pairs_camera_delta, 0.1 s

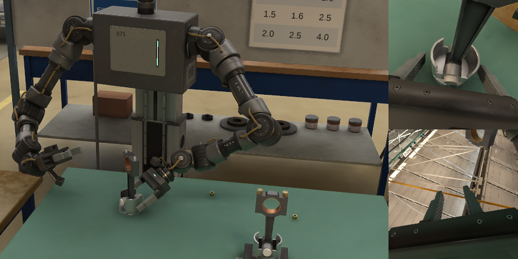R -394 74 1811, 78 -25 -57, 52 -23 82, 39. L -205 237 1874, -77 61 -20, -48 -35 80, 106. Camera 969, 4 -92 -38

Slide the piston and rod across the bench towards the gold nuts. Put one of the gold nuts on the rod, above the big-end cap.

R: position x=+10 y=+8 z=+2 rotation rx=-8.5 ry=-1.2 rz=+8.8 | L: position x=+18 y=-14 z=+4 rotation rx=+0.0 ry=+0.0 rz=+0.0
